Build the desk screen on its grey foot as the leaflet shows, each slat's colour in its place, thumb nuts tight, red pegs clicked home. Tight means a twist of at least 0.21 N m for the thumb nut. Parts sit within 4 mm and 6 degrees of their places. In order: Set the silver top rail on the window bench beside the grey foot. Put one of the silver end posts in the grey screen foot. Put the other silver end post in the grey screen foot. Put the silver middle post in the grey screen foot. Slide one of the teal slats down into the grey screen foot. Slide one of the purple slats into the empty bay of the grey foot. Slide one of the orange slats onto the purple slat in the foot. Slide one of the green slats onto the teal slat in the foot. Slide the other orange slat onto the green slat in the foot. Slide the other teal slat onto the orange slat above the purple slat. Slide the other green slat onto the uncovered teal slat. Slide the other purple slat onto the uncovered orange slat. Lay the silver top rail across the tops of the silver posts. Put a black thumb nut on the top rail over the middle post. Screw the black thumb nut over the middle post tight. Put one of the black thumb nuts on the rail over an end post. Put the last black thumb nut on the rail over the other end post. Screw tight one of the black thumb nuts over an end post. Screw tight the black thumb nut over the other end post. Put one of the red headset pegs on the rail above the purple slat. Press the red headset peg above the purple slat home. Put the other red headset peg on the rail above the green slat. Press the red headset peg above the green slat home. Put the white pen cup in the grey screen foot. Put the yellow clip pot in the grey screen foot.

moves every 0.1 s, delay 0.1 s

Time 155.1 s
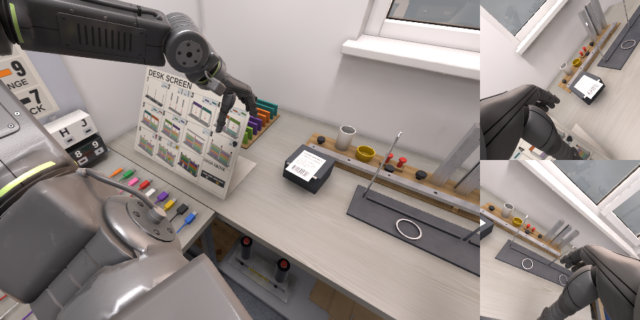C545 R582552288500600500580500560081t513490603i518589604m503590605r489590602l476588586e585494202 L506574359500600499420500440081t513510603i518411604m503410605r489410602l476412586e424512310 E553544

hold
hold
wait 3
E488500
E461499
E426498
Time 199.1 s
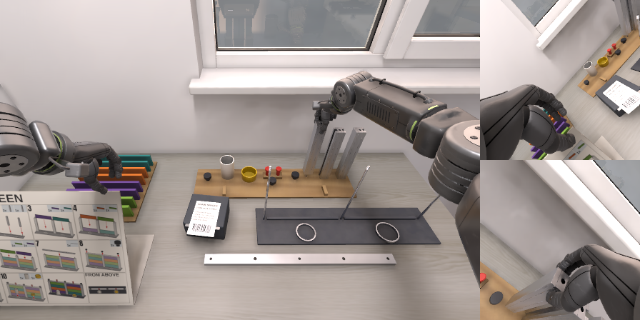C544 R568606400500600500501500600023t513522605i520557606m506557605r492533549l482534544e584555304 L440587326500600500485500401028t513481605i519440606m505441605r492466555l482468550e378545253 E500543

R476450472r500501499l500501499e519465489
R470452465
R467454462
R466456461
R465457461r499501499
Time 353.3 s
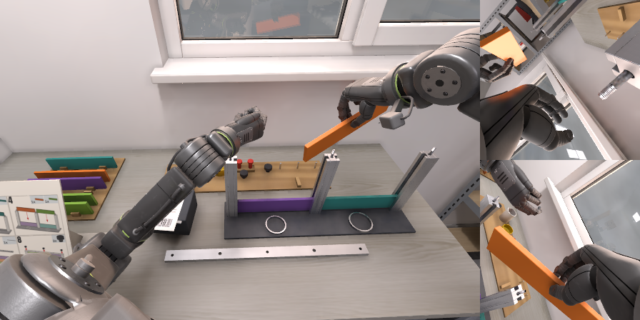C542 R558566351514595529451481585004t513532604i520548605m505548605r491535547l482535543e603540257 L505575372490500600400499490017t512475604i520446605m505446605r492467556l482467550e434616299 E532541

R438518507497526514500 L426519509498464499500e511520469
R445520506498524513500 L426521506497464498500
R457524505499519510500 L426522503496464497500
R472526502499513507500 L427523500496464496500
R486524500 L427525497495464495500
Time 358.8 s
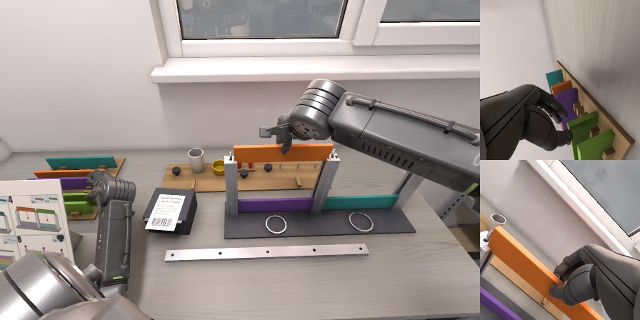C542 R530586356500600510495490599004t513531604i520548605m506548605r491536547l482535543e584545272 L393635365414551497503500400017t512475604i520446605m505446605r492467556l482467550e444630272 E532541

hold
hold
R500499498500500500500
hold
R500499499
hold
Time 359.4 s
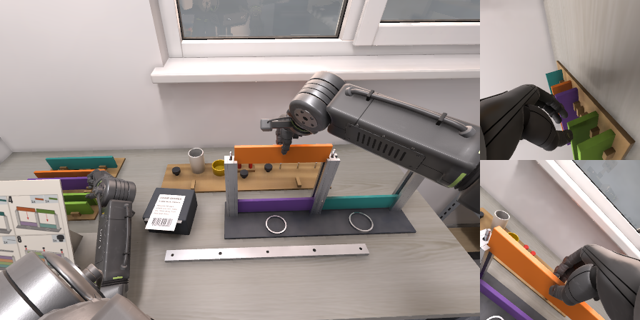C542 R530587357500600503495497600004t513531604i520548605m506548605r491536547l482535543e581546274 L393635365414551497503500400017t512475604i520446605m505446605r492467556l482467550e444630272 E532541

R501503499
R501510498
R500521498
R500532498
R500540499
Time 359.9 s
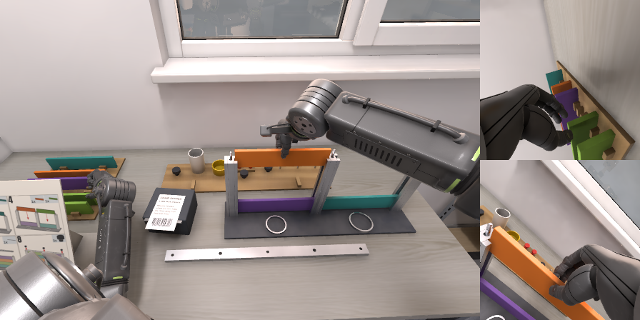C542 R530591357500600503495497600004t513531604i520548605m506548605r491536547l482535543e581548274 L393635365414551497503500400017t512475604i520446605m505446605r492467556l482467550e444630272 E532541

R500547498499500500500e498532502 Le500499501
R500549498e497536501
R500550498e495539501
R500546498e495538499
R500540498
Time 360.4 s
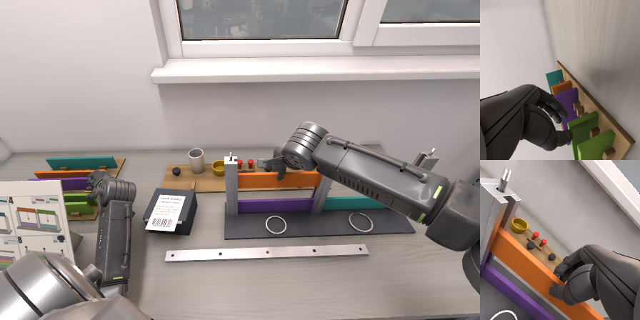C542 R530612357500600502495498600004t513531604i520548605m506548605r491536547l482535543e580561274 L393636365414551497503500400017t512475604i520446605m505446605r492467556l482467550e444630272 E532541

R500531499
R500522499
R500514499500500499500
hold
hold
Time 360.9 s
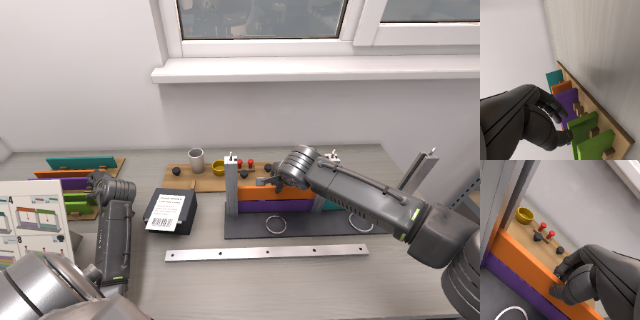C542 R530623357500600502495498600004t513531604i520548605m506548605r491536547l482535543e579570274 L393636365414551497503500400017t512475604i520446605m505446605r492467556l482467550e444630272 E532541

hold
R501499498
hold
Rt501512496i499494498m499493496
Rt500504499i500498500m500498499 L498502499
R500500499t500499500i500501500m500501500 L496506498
Rt500499500i500501500 L494510498
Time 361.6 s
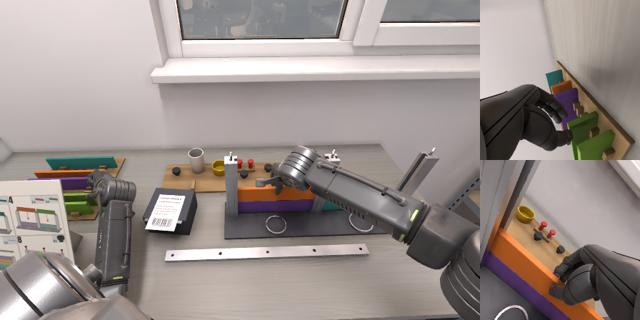C542 R530624357501600502495498600005t513531604i520548605m505548605r491536547l482535543e579570274 L393636365414551498503500400017t512475604i520446605m505446605r492467556l482467550e444630272 E532541

Rt500498500i500502500m500502500 L494511498
Rt500498500i500503500m500503500 L494510498
Rt500494500i500506500m500506500r500499501l500500501 L495509499
Rt500491500i500509500m500509500l501498502
Rr500500504l500499504 L499502499500500500500
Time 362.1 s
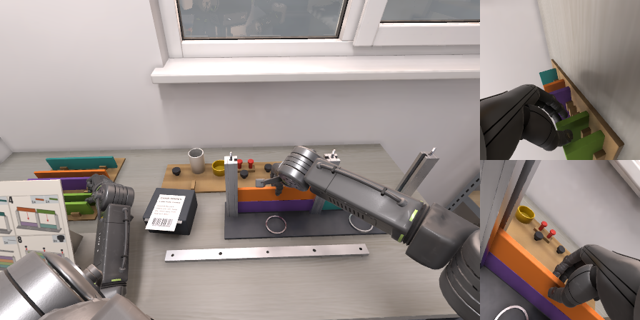C542 R530624357501600502495498600012t512527605i520552605m506552605r491536547l482535543e578570274 L390640365414551497503500400017t512475604i520446605m505446605r492467556l482467550e443630271 E532541

Rr500499504l500499503
Rr500499506
Rl501499504
Rr500500504
Rr500500502 Lt500496500i500504500m500505500
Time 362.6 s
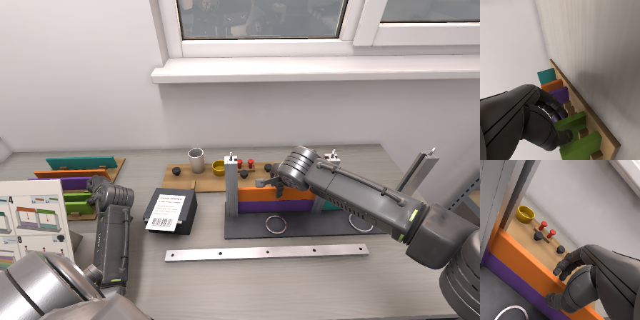C542 R530624357501600502495498600027t512520605i520559605m506559605r492534553l482533547e578570274 L390641365414551497503500400017t512475604i520446605m505446605r492467556l482467550e443630271 E532541

L499499499
Lt500496500i500505500m500505500
Lt500496500i500505500m500505500
Lt500496500i500505500m500505500
Lt500499500i500505500m500505500
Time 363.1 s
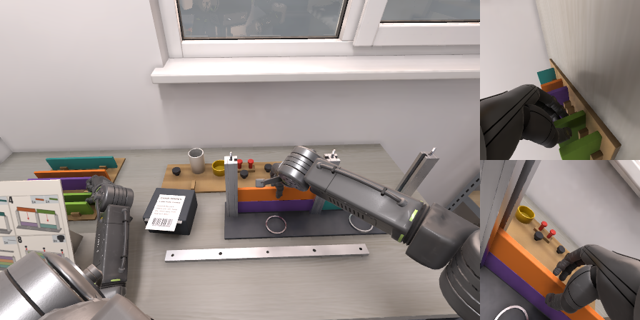C542 R530624357501600502495498600027t512519605i520559605m506559605r492534555l482532550e578570274 L390641365414551497503500400008t512471604i520451605m505451605r492467556l482467550e443630271 E532541

Lt501493498i499503499m500504498
Lt503476489i498510495m499510494r500500498l501499498
Lt505463478i496517491m498516489
Lt506461475i496519490m498518488r500500497
Li495520490m498519488l500500498
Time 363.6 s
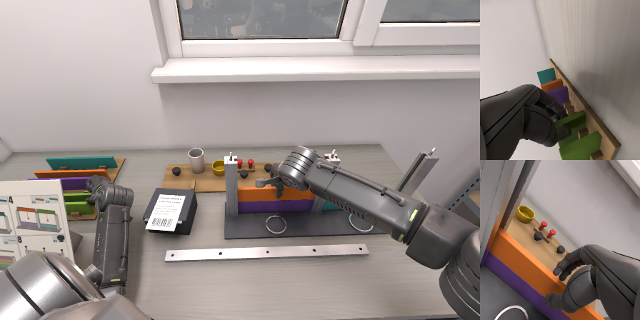C542 R530624357501600502495498600027t512519605i520559605m506559605r492534555l482532550e578570274 L390641365414552497503500400003t513469604i520454605m506453605r492467554l482467549e443630271 E532541

Li494519490r500500497l500500498
hold
Lr500500498l500500498
R500498498 Lr500500498
R500490498 L501494498500500501500
R501482498 L502489498500500502500r500500498l500499498
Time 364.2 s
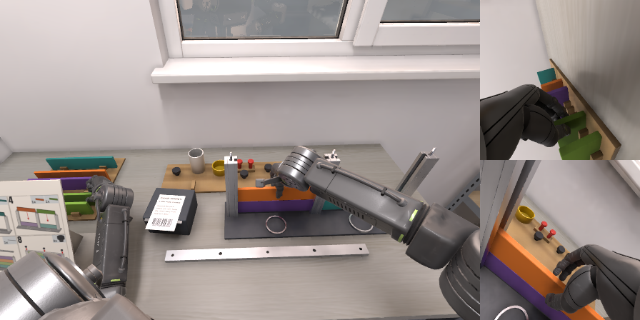C542 R530624357501600502495498600027t512519605i520559605m506559605r492534555l482532550e578570274 L390641365414552497503500400003t512469604i521454605m506453605r492467551l482466545e443630271 E532541

R501477499 L503483499
R501477499 L505480499500500503500
R501484499 L508476499i495520489m498520487r500499499l500499499
L512473499500499503500
R501497498 L515471499500499503500
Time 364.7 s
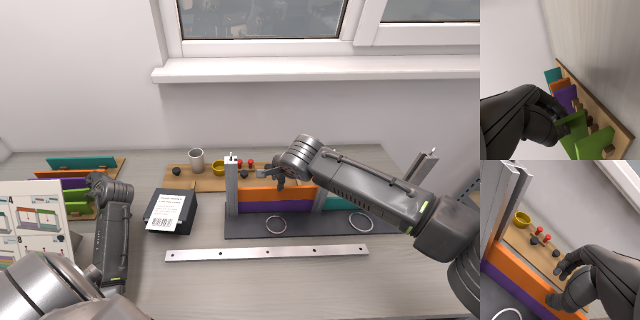C542 R530616357501600502495498600027t512519605i520559605m506559605r492534555l482532550e580567274 L391635365413549498503500400003t512469604i520454605m506453605r492467549l482465544e443629272 E532541

L516471500500499503500
L514474500500500503500t507463476r500499499
L511478500
L507485499
L504492498500500501500
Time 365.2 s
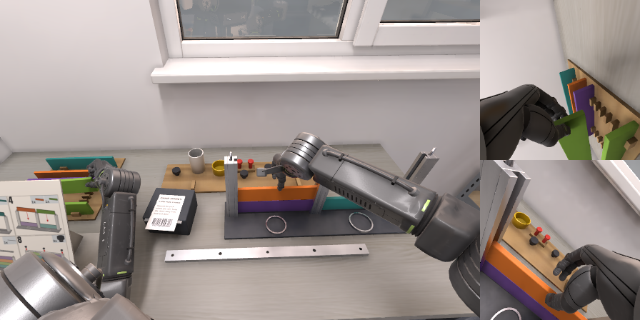C542 R530616357501600502495498600027t512519605i520559605m506559605r492534555l482532550e580567274 L397624365411546497503500400003t512469604i519454605m505453605r492465547l482465543e444629275 E532541

hold
Lr499499500
R500499499
hold
R503495498501499500500 L501494500500501502500
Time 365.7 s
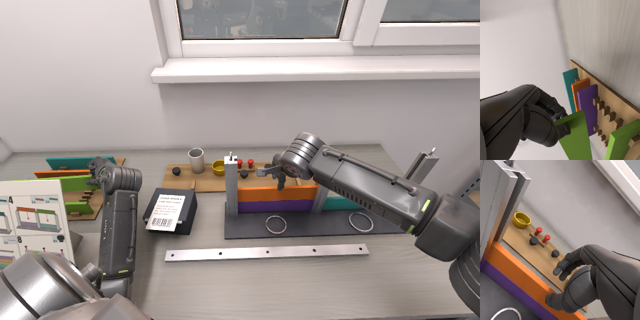C542 R530616357501600502495498600027t512519605i520559605m506559605r492534555l482532550e580567274 L398622365411545497503500400003t512469604i519454605m505453605r491464547l482465543e445629275 E532541

R508489496501496499500 L503486501500502505500
R517479494501492498500 L508474503500504510500
R525468492502488497500 L515461504500505515500
R533458491502484496500e531477486 L524451505500508519500
R538451489503481495500e534473483 L534445506501511522500e498498508
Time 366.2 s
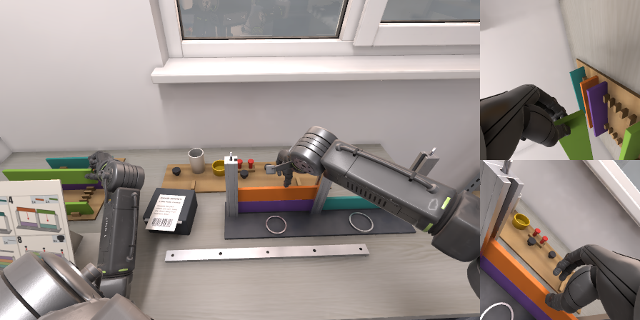C542 R535610356502600504488497599027t512519605i520559605m506559605r492534555l482532550e585564272 L400616366407537500500500400003t512469604i519454605m505453605r491464547l481465543e444629276 E532541

R541447488503479495500 L544446506502513522500e508500507
R542446488503479495500 L553450505503514520500
R543446488503479495500 L560454504503515517500
R544446488503479494500 L564460503503516515500
R543446488503478494500 L566465501503517513500
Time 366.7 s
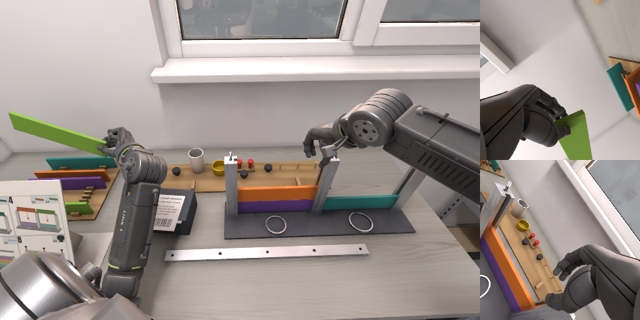C542 R551589352508599509460494591027t512519605i520559605m506559605r492534555l482532550e598553264 L418593369402509518482500402003t512469604i519454605m505453605r491464547l481465543e445628279 E532541

R543446488503478494500 L569469499503517511500
R543446488503478494500 L571473498503518510500
R543446488503478494500 L572477497504519508500
R543446488503479494500e503475491 L573480495504520506500
R542447488503479495500e499466492 L573483494503520505500
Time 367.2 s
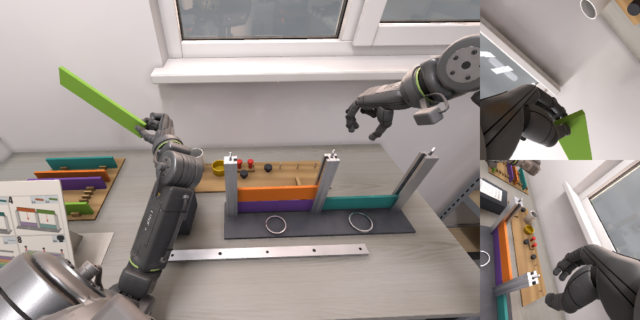C542 R569567348512598517433495574027t512519605i520559605m506559605r492534555l482532550e605546257 L447580370409493542458499409003t512468604i519454605m505453605r491464547l481465543e449628282 E532541

R538461491503481495500e497468493 L573484492502521504500
R531485496502486496500e497480497 L573487491502521503500
R522507501502491497500e499494500 L574489489501522502500
R513518504 L574491488501523501500e518498508
R506517503 L574493486500524500500e514496512
